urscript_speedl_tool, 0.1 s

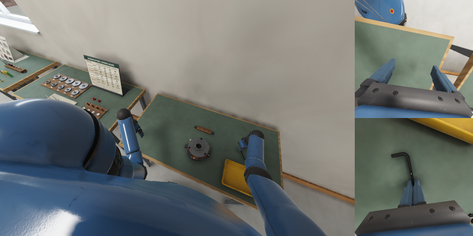R 487 882 328, 0 100 0, -99 0 -10, 6. L -296 754 398, 1 100 1, -92 1 40, 94. Base. Camera 1759, 0 82 58, 100 0 0

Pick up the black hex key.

speedl(in_tool([-0.014, 0.018, -0.169, 0.01, -0.05, 0.04]), a=5) # right
rq_move(255) # right
speedl(in_tool([-0.152, -0.171, 0.029, 0.17, -0.42, 0.04]), a=5) # left
rq_move(0) # left
set_base([0.000, 0.000, 0.00])
